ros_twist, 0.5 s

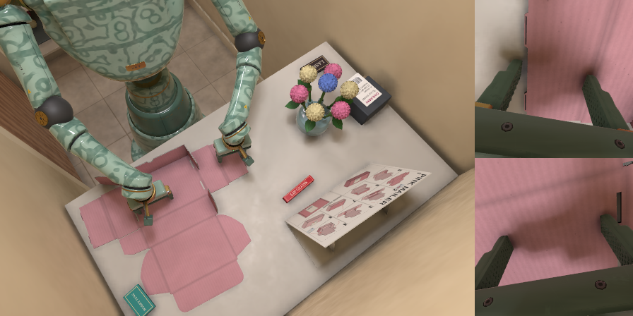R 514 -77 15, 0 0 -100, 15 -99 0, 100. L 433 206 16, -1 -8 -100, 5 -100 8, 70. Base. Camera 859 106 1148, -34 10 -94, 31 95 -1

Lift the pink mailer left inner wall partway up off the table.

right_twist: {linear: {x: 0.000, y: 0.000, z: 0.000}, angular: {x: 0.00, y: 0.00, z: 0.00}}
right_gripper: {position: 0.100}
left_twist: {linear: {x: 0.003, y: -0.028, z: -0.005}, angular: {x: 0.01, y: -0.21, z: 0.02}}
left_gripper: {position: 0.070}
cmd_vel: {linear: {x: 0.000, y: 0.000}, angular: {z: 0.002}}
